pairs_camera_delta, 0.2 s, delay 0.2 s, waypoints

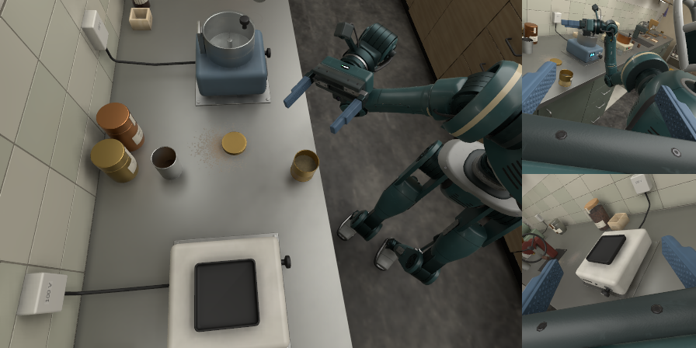R 99 -120 553, -68 72 -14, -67 -52 53, 110. L 593 163 338, -60 -72 35, 80 -57 20, 110. Camera 771, 5 -39 -92

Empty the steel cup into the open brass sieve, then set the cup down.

R: position x=-88 y=+14 z=+44 rotation rx=+6.7 ry=+5.7 rz=+6.3 | L: position x=+0 y=+0 z=+0
